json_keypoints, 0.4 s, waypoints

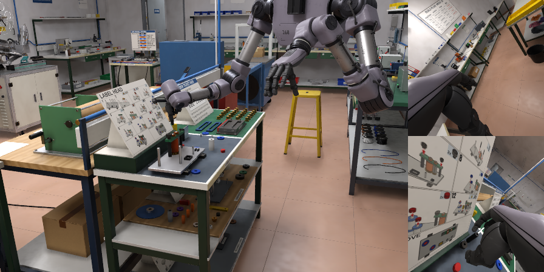R 375 -516 947, -17 -10 -98, -51 -84 17, 25, tips 15 19 124, 23 75 126, 5 44 74, -11 40 66, -27 38 59. L 438 230 1196, 13 16 -98, -99 11 -12, 96, tips 15 12 123, 26 -105 124, 5 -106 125, -16 -106 122, -40 -102 103. Base. Camera 1345 1000 1424, -58 -76 -30, -79 62 -2
{"right": {"points": [394.7, -504.1, 1064.7, 386.2, -496.7, 943.2, 363.4, -534.7, 950.8], "thumb": [14.9, 19.2, 124.2], "index": [23.0, 74.7, 125.7], "middle": [5.0, 43.7, 74.3], "ring": [-11.3, 40.0, 65.9], "little": [-27.0, 37.6, 59.2]}, "left": {"points": [422.2, 211.3, 1312.9, 380.9, 236.7, 1188.8, 495.4, 224.3, 1202.3], "thumb": [15.0, 12.0, 123.1], "index": [25.9, -105.4, 124.4], "middle": [5.0, -106.2, 125.3], "ring": [-16.1, -106.3, 121.7], "little": [-39.7, -102.0, 103.2]}, "base": [0.0, 0.0, 0.000]}

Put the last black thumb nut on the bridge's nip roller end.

{"right": {"points": [340.9, -534.2, 1024.3, 323.0, -536.6, 904.7, 308.9, -562.3, 911.1], "thumb": [15.5, 25.9, 123.2], "index": [22.4, 65.6, 124.2], "middle": [5.0, 43.7, 73.3], "ring": [-11.3, 39.9, 64.9], "little": [-27.4, 37.7, 58.6]}, "left": {"points": [422.1, 211.2, 1312.9, 380.9, 236.7, 1188.8, 495.4, 224.3, 1202.4]}, "base": [-0.1, 0.1, 0.000]}
